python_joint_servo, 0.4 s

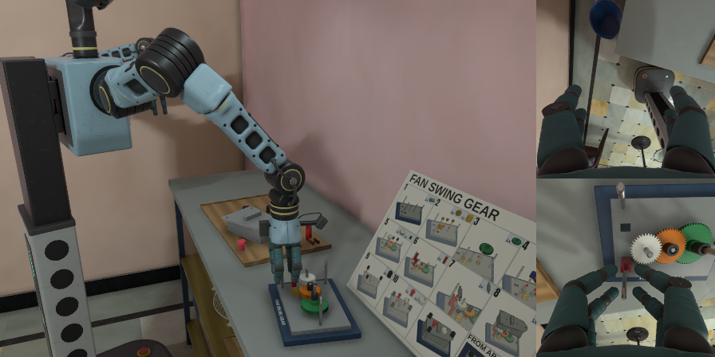R joints 9 112 -60 100 111 -40 104, 265 -574 64, 0 0 -100, -45 -89 0, 21, tips 18 -18 131, 19 19 131, -19 18 131, -19 -18 131. L joints 114 89 -96 129 -78 103 -48, 342 334 298, 0 0 -100, 0 -100 0, 112, tips 19 66 131, 19 -66 131, -19 -66 131, -19 66 131. Torso joints 743. Base. Camera -240 -1246 555, 54 78 -31, 82 -57 -1
right.servo_j([0.164, 1.947, -1.041, 1.745, 1.940, -0.706, 1.807])
right.gripper.move(0.021)
right.move_thumb(0.018, -0.018, 0.131)
right.move_index(0.019, 0.019, 0.131)
right.move_middle(-0.019, 0.018, 0.131)
right.move_ring(-0.019, -0.018, 0.131)
left.servo_j([1.983, 1.550, -1.672, 2.253, -1.363, 1.805, -0.843])
left.gripper.move(0.112)
left.move_thumb(0.019, 0.066, 0.131)
left.move_index(0.019, -0.066, 0.131)
left.move_middle(-0.019, -0.066, 0.131)
left.move_ring(-0.019, 0.066, 0.131)
torso.move(0.743)
base.move(0.000, 0.000, 0.000)

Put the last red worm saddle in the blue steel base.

right.servo_j([0.200, 2.018, -1.042, 1.788, 1.985, -0.741, 1.787])
right.gripper.move(0.019)
right.move_ring(-0.019, -0.017, 0.131)
